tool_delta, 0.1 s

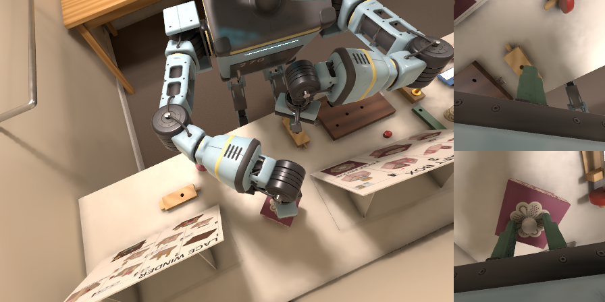R 48 709 162, 0 100 -1, -13 0 99, 40. L 108 666 393, 0 100 0, -92 0 40, 0. Base. Camera 798, -14 89 43, 99 15 0

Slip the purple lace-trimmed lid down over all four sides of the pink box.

R500500482 L500500500500500500501 B500500500
